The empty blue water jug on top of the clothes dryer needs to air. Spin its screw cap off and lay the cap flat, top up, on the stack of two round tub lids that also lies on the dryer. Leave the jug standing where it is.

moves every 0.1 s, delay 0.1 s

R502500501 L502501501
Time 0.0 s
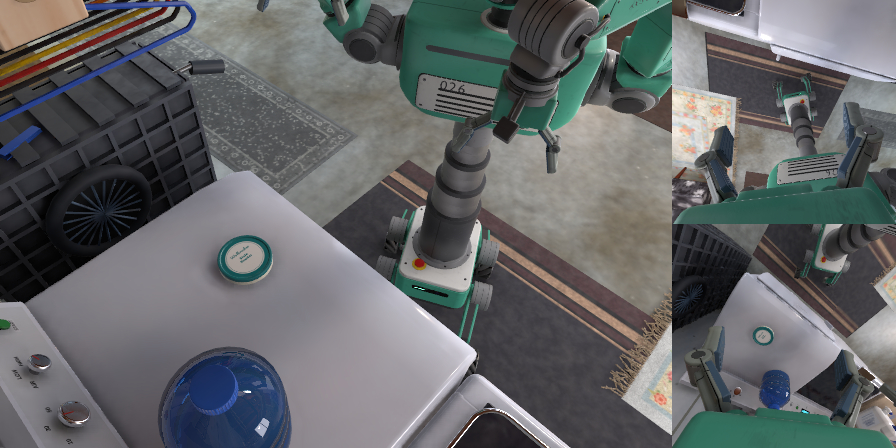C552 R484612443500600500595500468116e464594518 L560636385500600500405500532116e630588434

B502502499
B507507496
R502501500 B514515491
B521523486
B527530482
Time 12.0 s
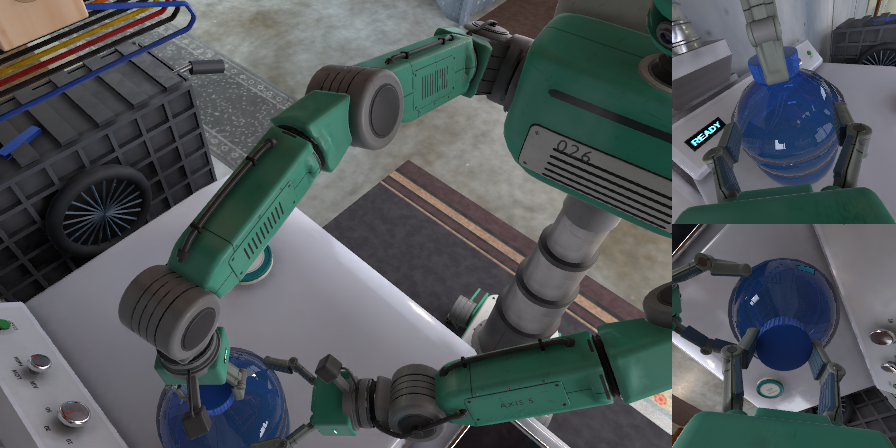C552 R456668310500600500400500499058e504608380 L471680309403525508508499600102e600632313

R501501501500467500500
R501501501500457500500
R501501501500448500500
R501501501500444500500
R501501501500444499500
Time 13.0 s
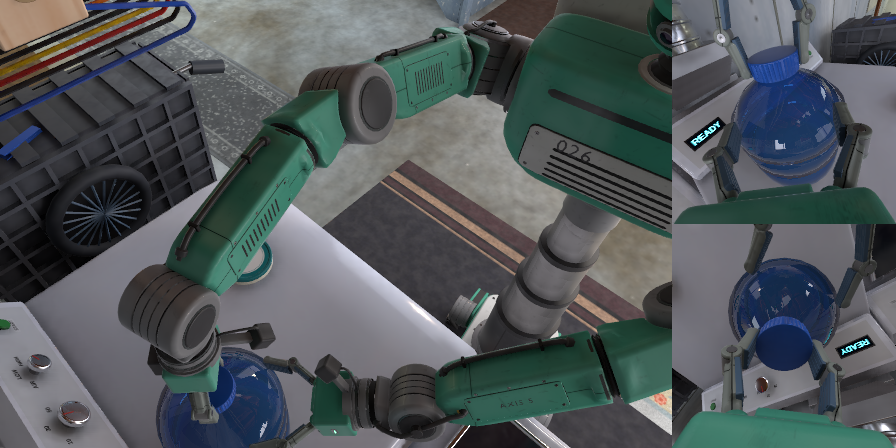C552 R456668310500600500514500401058e502608382 L471680309403525508508499600102e600632313

R501501501501444500500
R501501501501444500500
R501501502501444500500
R502501502501444500500 L502511502
R501501502501444500500
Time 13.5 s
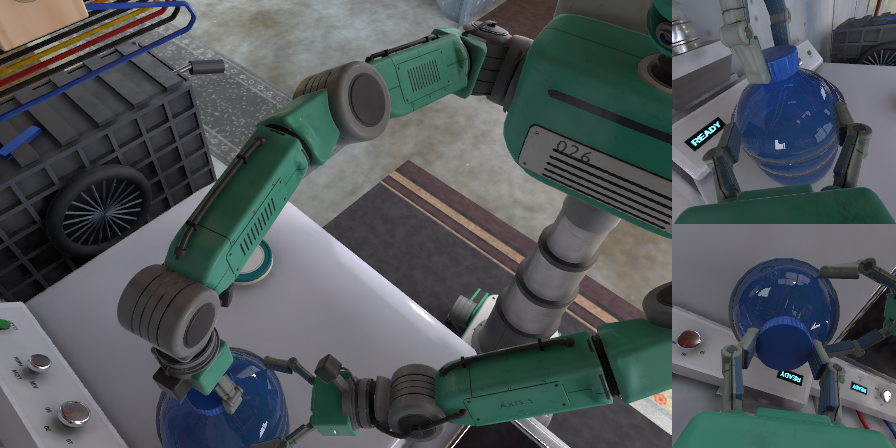C552 R456668310500600500591500458058e500610383 L471680309403525508508499600102e600632313

R501501502501444500500
R501501502501444500500
R501501502501444500500
R501501502500444500500
R501501502500444500500
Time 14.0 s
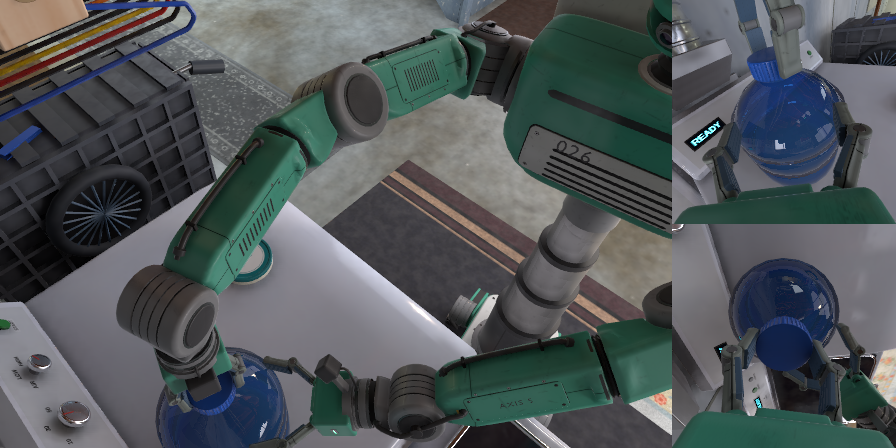C552 R456668310500600500584500554058e499611383 L471680309403525508508499600102e600632313

R501501502500445500500
R501501502500445500500
R501501501500444500500e500509497
R501501501500443500500
R501501501500444500500
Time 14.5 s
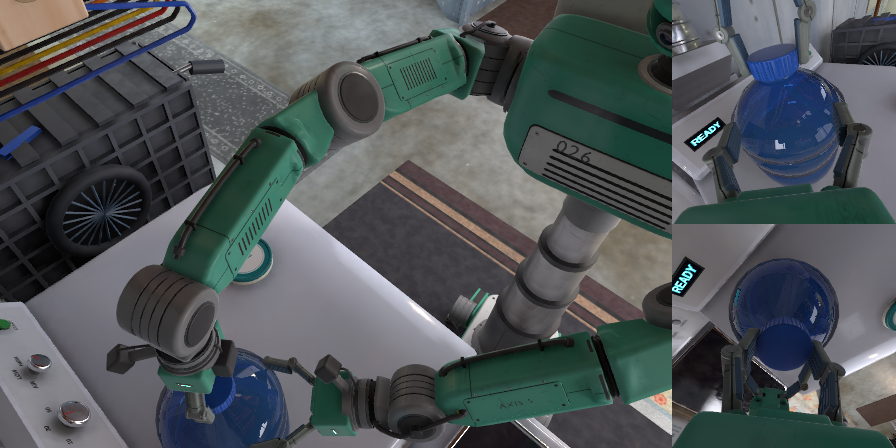C552 R456667310500600500502500600058e498612384 L471680309403525508508499600102e600632313

R501501501500451500500
R501502501500462500500
R501500501500476500500
R501497501500490500500
R501496501
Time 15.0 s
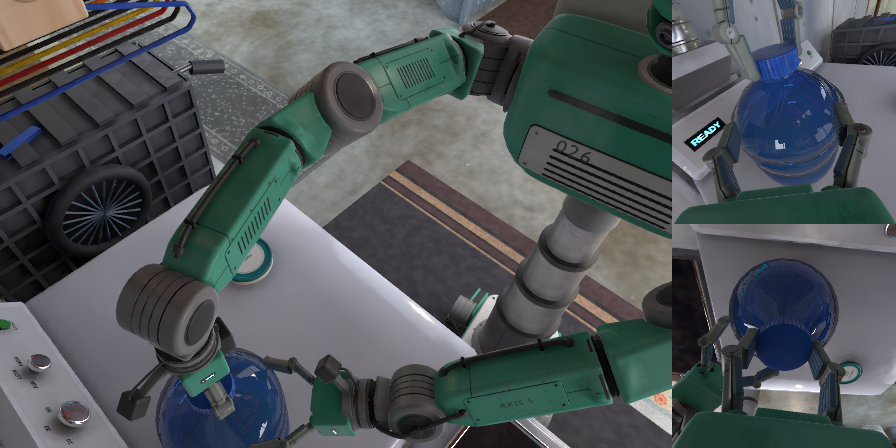C552 R456667310500600500438500579058e498613385 L471680309403525508508499600102e600632313

R502499501500500500500
hold
hold
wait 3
R502503501
hold
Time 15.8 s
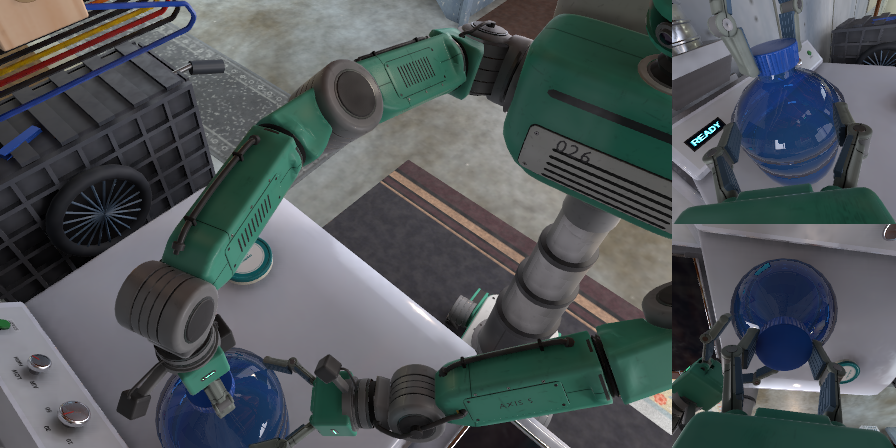C552 R456666310500600500438500579058e498612385 L471680309403525508508499600102e600632313

hold
L502511502499500498514
R501498501 L502509502
R501494501 L503507502
R501490500 L506503502
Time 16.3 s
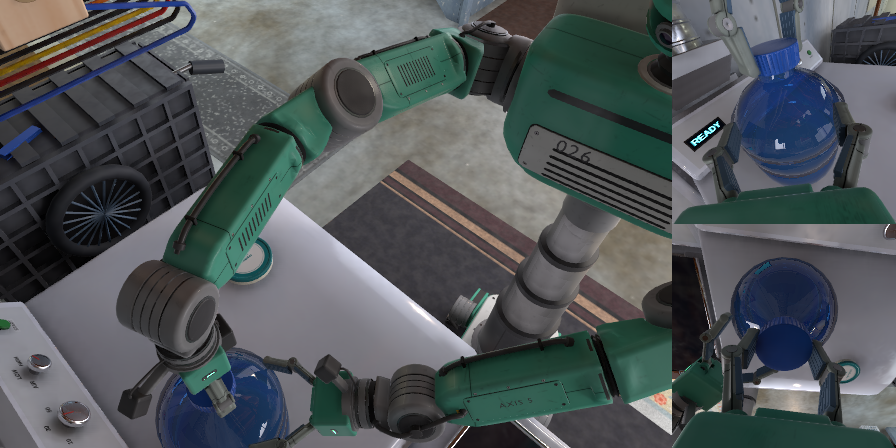C552 R456665311500600500438500579058e498612385 L471681309404526508508499600106e600632313

R503488503 L509491500
R505486513 L518482497
R506488524e484482527 L525478495
R507496538e475478543 L530477492
R507507547e474481552 L533479489
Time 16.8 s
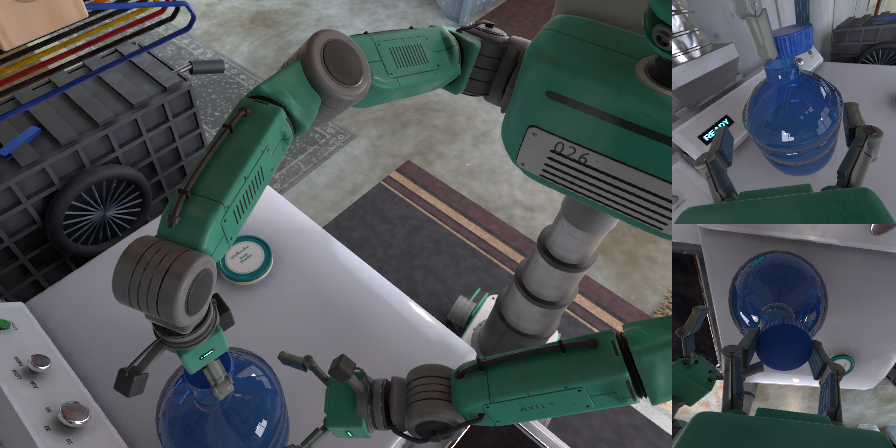C552 R456660316500600500438500579058e495605391 L477675307404527507507500600116e604622309

R507520554 L536480485
R507531556 L538481483
R507540554 L535483483
R506544550 L530486486
R503544550e484514539 L523489489
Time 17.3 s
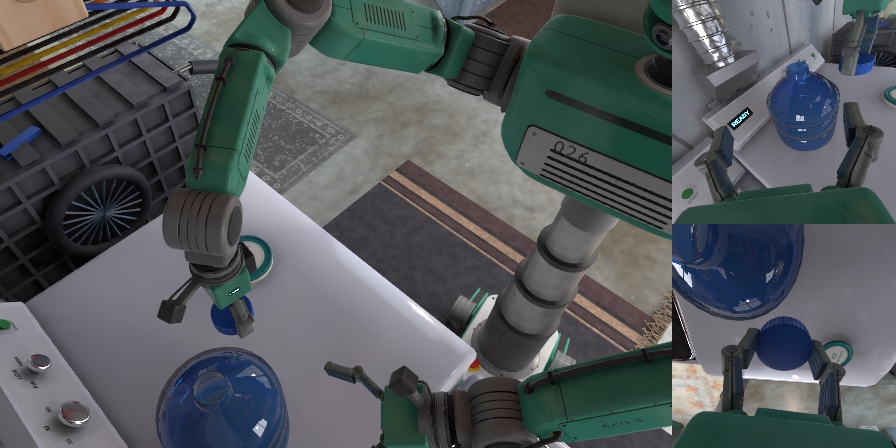C552 R459671340500600500438500578058e482597421 L493666299404527507507500600116e616605301

R500541553 L518492492
R496535557 L511495496
R493529560
R490522562
R488518561e497520553
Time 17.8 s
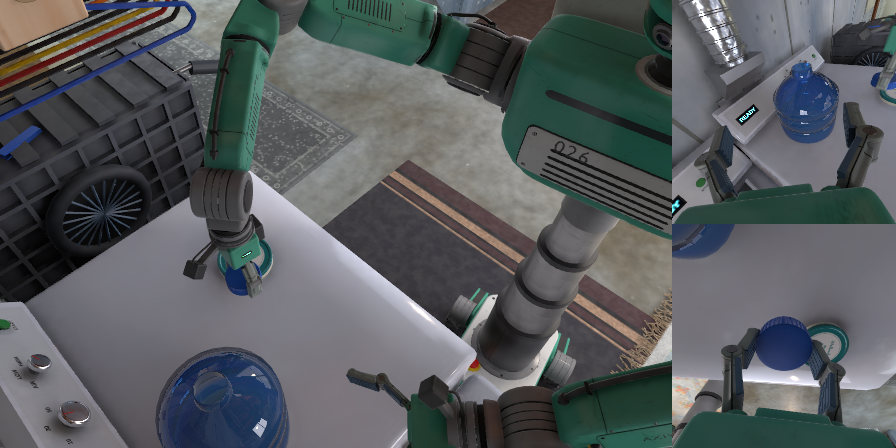C552 R457692371500600500438500579058e476604445 L500662295404527507508500600116e623600297

R488519555
R491521545
R494522529
R498520516
R500513506
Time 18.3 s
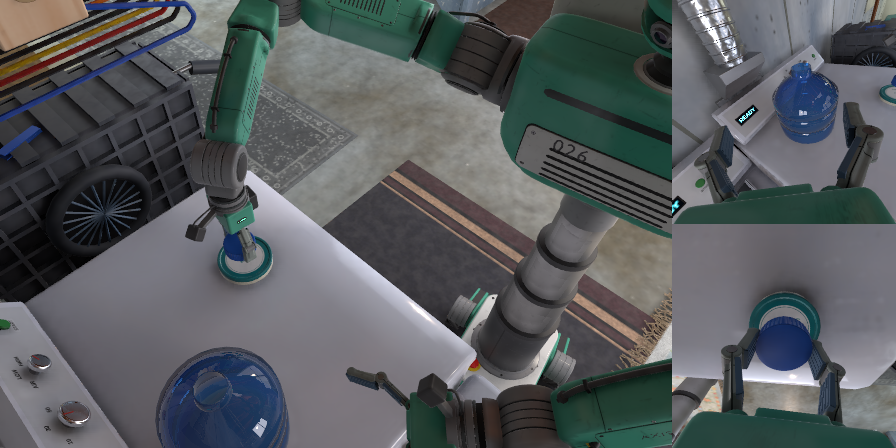C552 R451703394500600500438500579058e476613468 L500662295404527507508500600116e623601297

hold
R502500500
hold
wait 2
R501499500
hold
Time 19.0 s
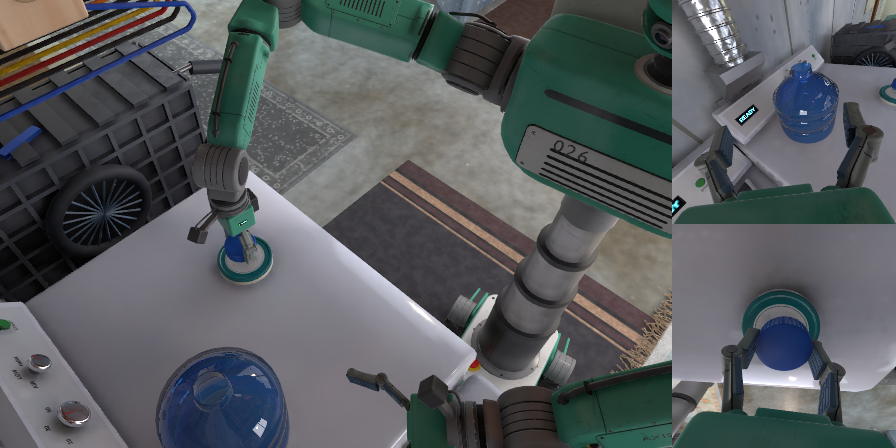C552 R451705395500600500438500579058e476614468 L500662295404527508508500600116e623601296

hold
R502499500
hold
hold
R503505500
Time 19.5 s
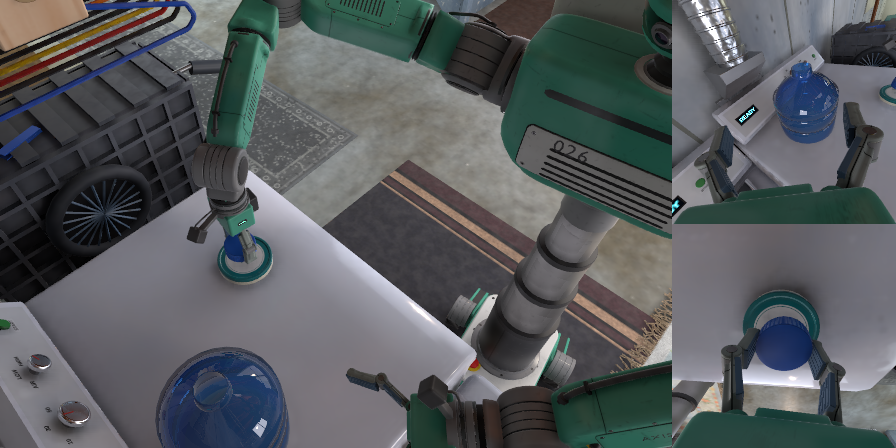C552 R451704395500600500438500579058e476614468 L500662295404527508508500600116e623601296

R504511500
R505513500
R504512500
R503509500
R502507500 L502500501
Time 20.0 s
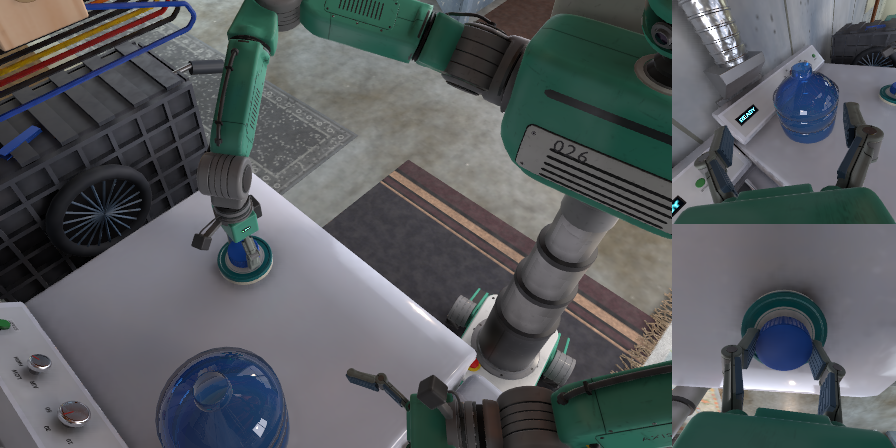C552 R452709394500600500438500579058e475615466 L500662295404527508508500600116e623601296

hold
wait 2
R501501501500500500517
R501501501500500500521
hold
hold
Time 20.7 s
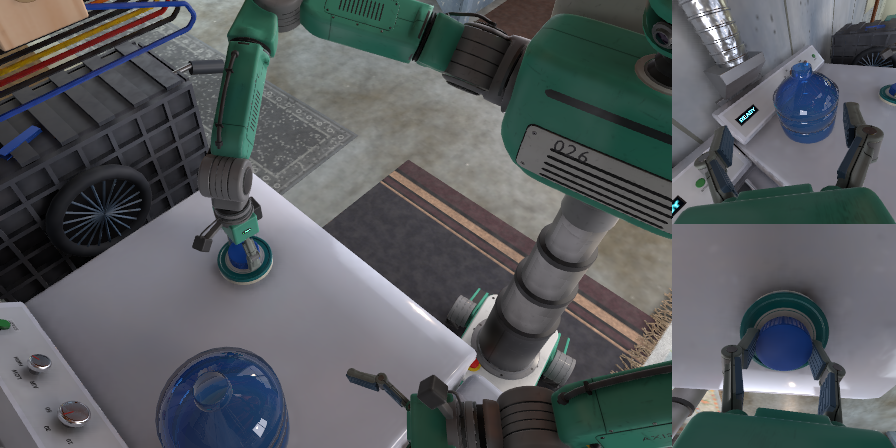C552 R452710394500600500438500578061e475615465 L500662295404527508508500600116e623601296

R502500500
R502498500
R502492500
R502485500
R502476501e503497509
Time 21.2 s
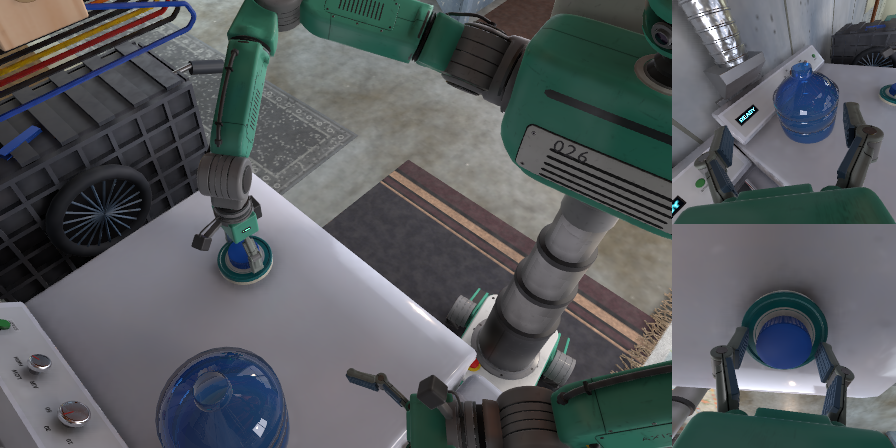C552 R452708394500600500438500579079e475615466 L500662295404527508508500600116e623601297

R502470501e503497509
R501466501
R502466500
R502471500
R502479500
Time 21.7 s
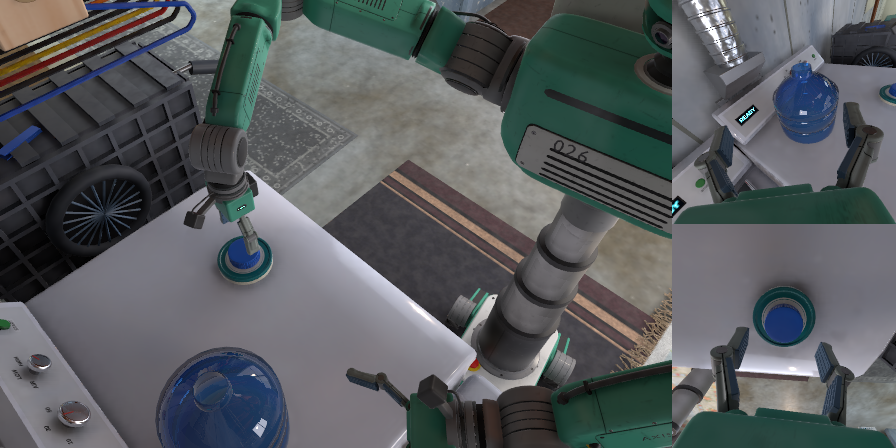C552 R452692394500600500438500579079e477612471 L500662295404527508508500600116e623601296

R501489500
hold
R502500501
R502500501
hold
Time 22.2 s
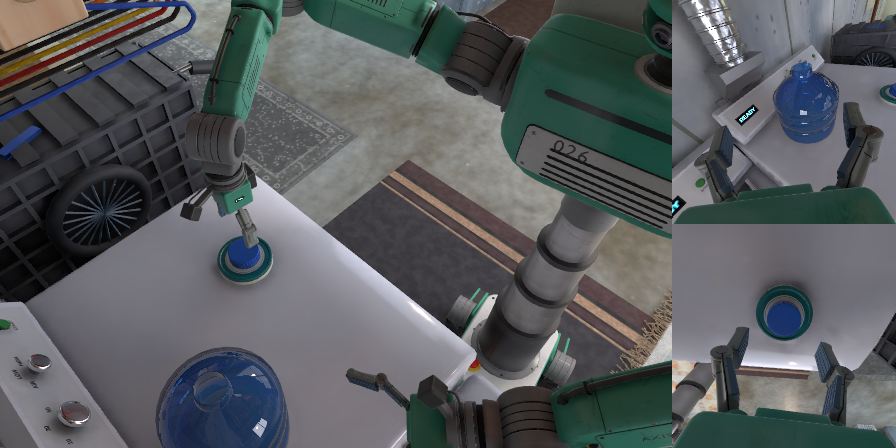C552 R452688394500600500438500579079e478611472 L500662295404527508508500600116e623601296

L502500501
hold
hold
hold
hold
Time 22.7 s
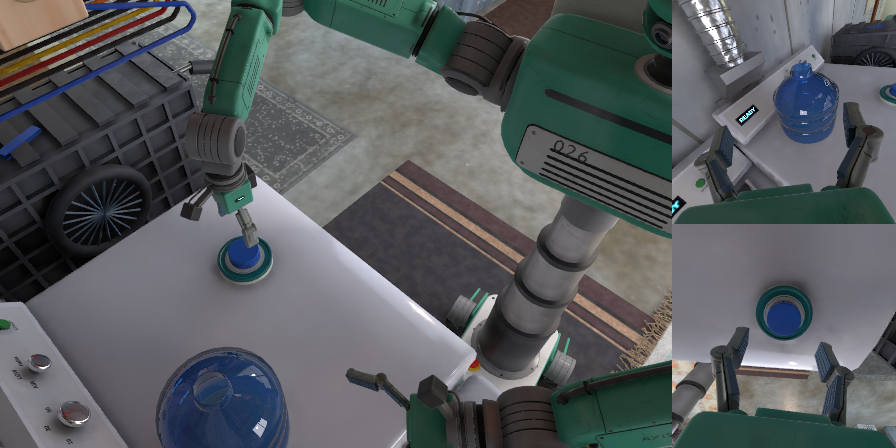C552 R452688394500600500438500579079e478611472 L500662295404527508508500600116e623601296

done
